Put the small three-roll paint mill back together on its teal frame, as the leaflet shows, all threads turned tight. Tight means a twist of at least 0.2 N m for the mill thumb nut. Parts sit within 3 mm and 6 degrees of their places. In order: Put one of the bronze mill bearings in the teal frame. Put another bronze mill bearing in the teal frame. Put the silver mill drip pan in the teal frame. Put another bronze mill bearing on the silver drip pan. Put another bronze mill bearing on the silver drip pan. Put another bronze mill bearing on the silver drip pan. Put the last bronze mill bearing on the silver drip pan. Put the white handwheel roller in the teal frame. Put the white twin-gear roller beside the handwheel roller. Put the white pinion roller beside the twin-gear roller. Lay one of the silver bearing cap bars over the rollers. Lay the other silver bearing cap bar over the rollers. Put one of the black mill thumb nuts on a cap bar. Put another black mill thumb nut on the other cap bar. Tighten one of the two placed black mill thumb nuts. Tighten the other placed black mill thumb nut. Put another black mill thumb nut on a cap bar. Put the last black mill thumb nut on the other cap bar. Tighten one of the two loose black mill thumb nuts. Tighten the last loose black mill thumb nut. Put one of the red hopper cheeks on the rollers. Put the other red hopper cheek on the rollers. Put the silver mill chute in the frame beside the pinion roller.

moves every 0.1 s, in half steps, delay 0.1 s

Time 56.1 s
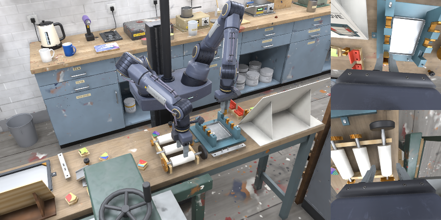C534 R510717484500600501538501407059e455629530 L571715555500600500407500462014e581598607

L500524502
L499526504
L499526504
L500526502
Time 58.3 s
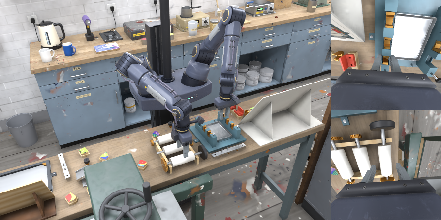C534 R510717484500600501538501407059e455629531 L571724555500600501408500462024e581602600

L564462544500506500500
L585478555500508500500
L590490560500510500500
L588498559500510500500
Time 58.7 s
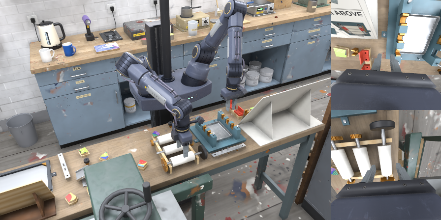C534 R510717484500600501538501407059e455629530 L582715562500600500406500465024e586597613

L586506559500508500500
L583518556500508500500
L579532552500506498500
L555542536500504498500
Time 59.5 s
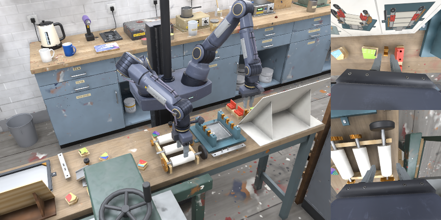C534 R511717484500600501538501407059e455629530 L608725579500600500404500473024e597601621

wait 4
L498498500
hold
hold
hold
L500516500
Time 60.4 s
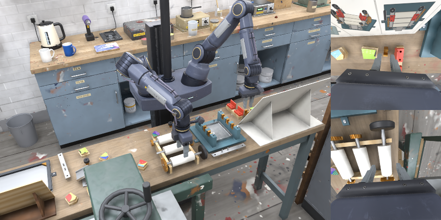C534 R510717484500600501538501407059e455629530 L608725579500600500404500473024e597601621

L500534500
L498544500
L498542502
L498534502
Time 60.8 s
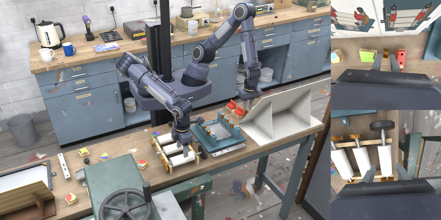C534 R510717484500600501538501407059e455629530 L608731579500600500404500473024e599604616

L500522502
hold
L500502502
hold
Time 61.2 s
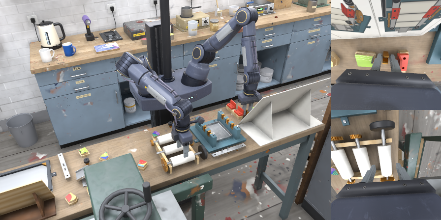C534 R510717484500600501538501407059e455629530 L608736579500600500404500473024e600607612

L498498502500500500476
hold
hold
hold
hold
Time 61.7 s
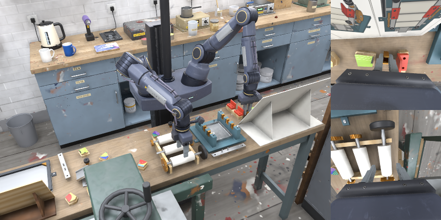C534 R510717484500600501538501407059e455629530 L608736579500600500404500473015e600607612

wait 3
L500472502
L500444500
L494416499
L488402496500498500500
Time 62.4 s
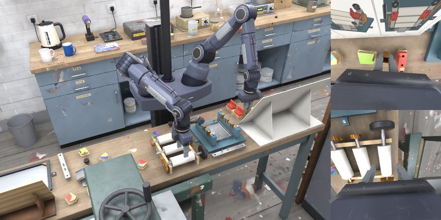C534 R511717484500600501538501407059e455629530 L608730578500600500404500473014e598603616

L479394491
L466398485500496500500
L449410476
L436428466502496500500
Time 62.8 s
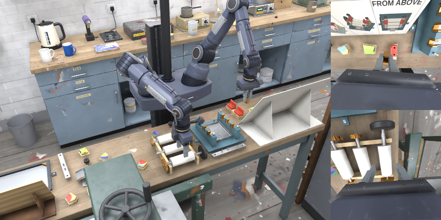C534 R510717484500600501538501407059e455629530 L604710576501600499404500471014e590594629

L419450458500496502500
L410474455500496502500
L406490452500496500500
L406496452500496500500
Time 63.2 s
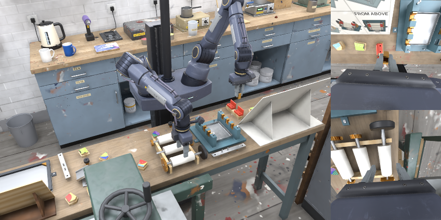C534 R510717484500600501538501407059e455629530 L588699568500600500405500469014e585592630

L404498452
L404500452500496502500e484510441
L404500452e481512439
L402500451498496500500e471512435
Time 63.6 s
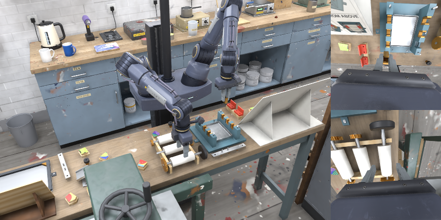C534 R510717484500600501538501407059e455629530 L569698557500600500406500466014e581593619

L406506454498496500500
L406516454500496500500
L417538458500496502500
L430556466
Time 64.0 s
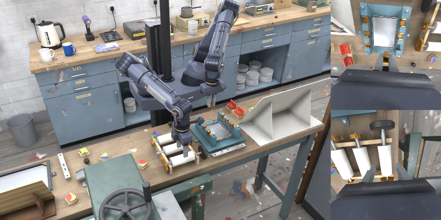C534 R510717484500600501538501407059e455628530 L549700547501600501407501463014e574596605

L458562480
L481552491498500500500
L496530499
L500510502
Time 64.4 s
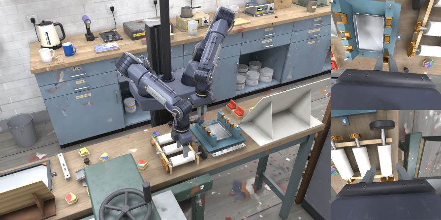C534 R510717484500600501538501407059e455628530 L538712542500600500407500462014e567602593

hold
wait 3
L501498504
hold
hold
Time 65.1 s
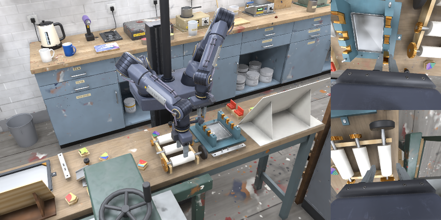C534 R510717484500600501538501407059e455628530 L538714542500600500407500462014e567602592

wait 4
R499522504 L502506502
R499546504e500530486 L502514502
R499560504 L500520502
R499556504 L500524502
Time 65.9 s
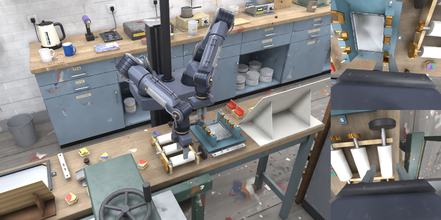C534 R510722484500600501538501407059e455631529 L539715542500600500407500462014e567603592

R500540502 L500524502
R500524502 L500526502
R500510502 L500526502
L501526504
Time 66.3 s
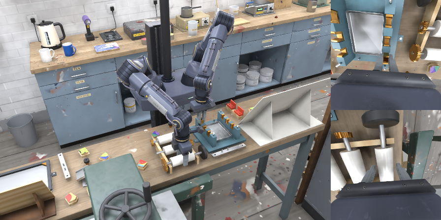C534 R510731484500600501538501407059e456636527 L538720542500600500407500462014e566605589

L501518504
L500512502
hold
hold
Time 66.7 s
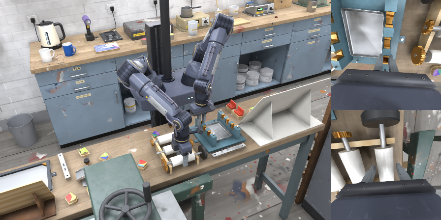C534 R510732484500600501538501407059e456636527 L539725542500600500407500462014e565607586

R502498502
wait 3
R500498502498502500460 L500500502500500500510
R500498502498502500460
R500498502500500500460
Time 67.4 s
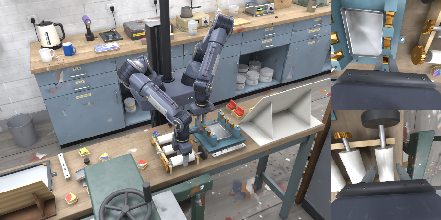C534 R510732484500600500537500407059e456636527 L539725542500600500407500462014e565607586

R500498502500498500460
R502498502500500500460
R500498502500500500490
R500498502500500500490
R500498502500500500490
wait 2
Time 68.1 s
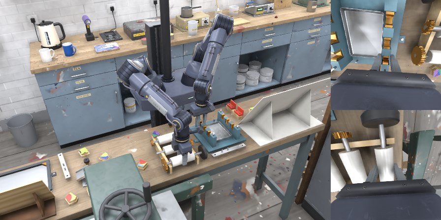C534 R510732484500600500537501407043e456636527 L538725542500600500407500462024e565607586

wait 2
R502472502 L502470502
R503442505 L503440505
R511406510 L518416513
R518390517 L537412524
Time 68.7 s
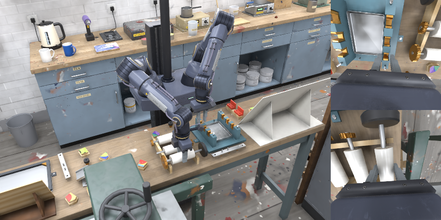C534 R510725484500600500537501407043e455633528 L539717542500600500407500462024e566604590

R536392530 L564422534
R554408544 L585444543
R571438557 L598470551
R578460562e537488509 L599484553
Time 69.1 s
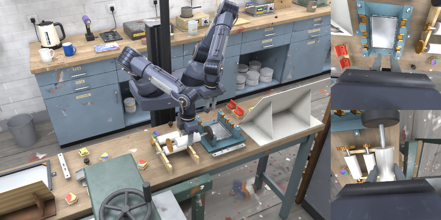C534 R518706491500600500537500407043e457623534 L553703549500600500407500462024e574596605

R585478571 L601492553
R585488571 L599494553
R584494573 L601494553
R585494571 L601494553
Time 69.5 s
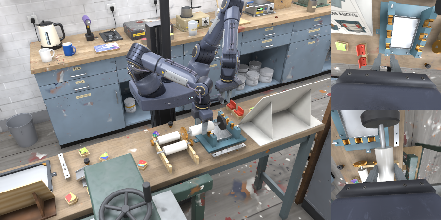C534 R536703505499600500537500407043e466621536 L574702560500600500407500462024e582594619

R583496571500498498500 L599494553
R585500569 L599494553
R579514566 L598498551
R572526561 L594502548
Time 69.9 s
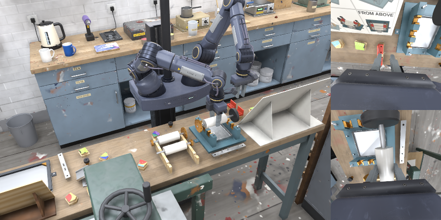C534 R554704519500600500538500407043e480621539 L595701570500600500407500462024e586592630

R548536543 L575510539
R527538524e529528494 L554514530
R507524507 L524510516
hold
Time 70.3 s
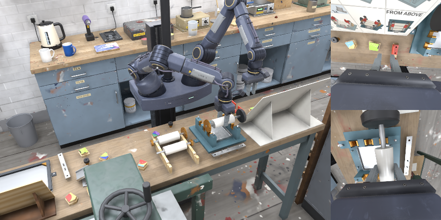C534 R563712527499600500538500408043e490626540 L610703578500600500407500462024e589593634

L498500502
hold
hold
hold
R496494501 L494496499
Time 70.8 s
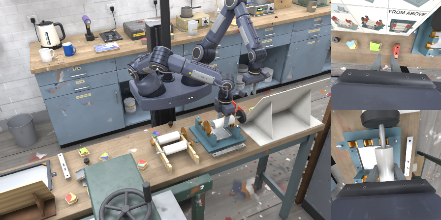C534 R563713527500600500538500408043e491627539 L610703578500600500407500462024e589593634

hold
R496492501 L494498499
hold
hold
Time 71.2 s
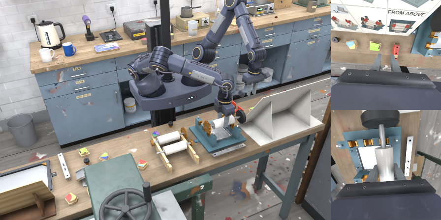C534 R563713527500600500538500408043e491627539 L610703578500600500407500462024e589593634

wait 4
R496506499500502498500
R496518499
R496526501
R498524502
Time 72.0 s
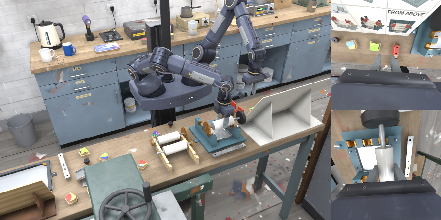C534 R563715527500600500537500407043e491628539 L610703578500600500407500462024e589593633

R498522502
R498522502
R498524502
R498524502
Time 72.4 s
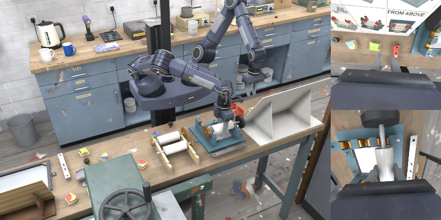C534 R563722527500600500537500407043e492630538 L610703578500600500407500462024e589593633

R498514502
R498506502
hold
hold
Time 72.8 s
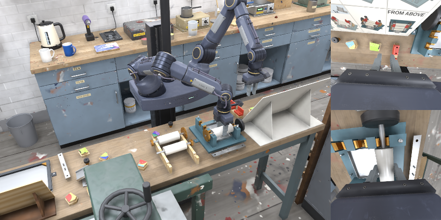C534 R563727527500600500537500407043e493632537 L610703578500600500407500462024e589593633

R498500502500500498510
R498500502500500500507
L498498502
hold
hold
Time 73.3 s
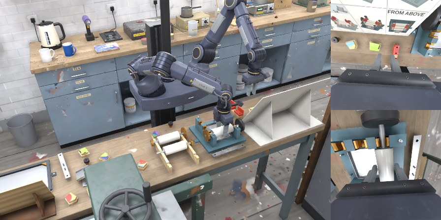C534 R563727527500600500537500407050e493633537 L610703578500600500407500462024e589593633

hold
R496472501
R492446501500500498509
R470432500
R438440497
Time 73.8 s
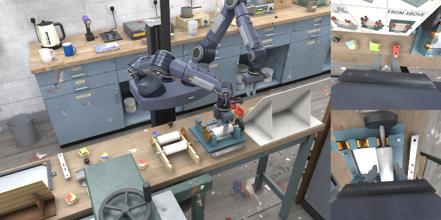C534 R563721527501600500537500407050e492630538 L610703578500600500407500462024e589593633

R412458493
R398478493e413462498
R390492494e409468499
R390496494e412470505
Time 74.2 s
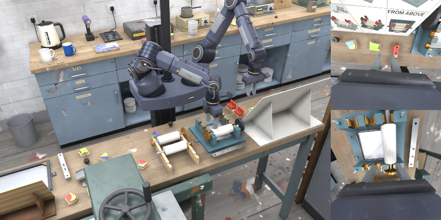C534 R546712526501600500537500407059e476620538 L610703578500600500407500462024e589593633

R390498494e415472512
R390498494500500502500e417474516
R392500494
R388500494
